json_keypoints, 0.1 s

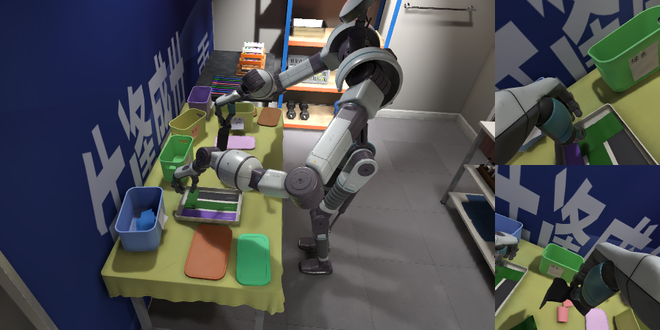R 603 48 300, 9 7 -99, 99 -15 8, 0, tips 21 44 153, 30 61 154, 6 57 153. L 738 315 90, 1 0 -100, -100 3 -1, 23, tips 22 -36 154, 30 -79 155, 6 -79 155. Base. Camera 384 1386 1125, 6 -78 -63, -100 -9 2
{"right": {"points": [592.7, 39.0, 419.6, 593.3, 49.4, 299.6, 613.0, 46.4, 301.1], "thumb": [20.9, 43.6, 152.9], "index": [30.3, 61.0, 154.4], "middle": [6.5, 57.0, 152.8]}, "left": {"points": [736.0, 315.0, 210.4, 716.2, 315.6, 90.2, 758.8, 314.3, 90.7], "thumb": [21.6, -36.2, 153.7], "index": [29.6, -79.4, 154.7], "middle": [5.9, -79.1, 154.7]}, "base": [0.0, 0.0, 0.000]}

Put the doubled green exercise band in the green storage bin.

{"right": {"points": [590.7, -16.5, 433.4, 593.3, -5.4, 313.5, 613.0, -10.3, 315.2], "thumb": [28.9, 95.4, 124.9], "index": [27.0, 26.7, 134.4], "middle": [7.3, 43.3, 144.5]}, "left": {"points": [728.7, 303.9, 194.4, 708.0, 303.5, 74.3, 750.6, 302.5, 74.5], "thumb": [21.6, -36.3, 153.7], "index": [29.4, -79.6, 154.9], "middle": [5.9, -79.4, 154.6]}, "base": [0.1, 0.0, 0.000]}
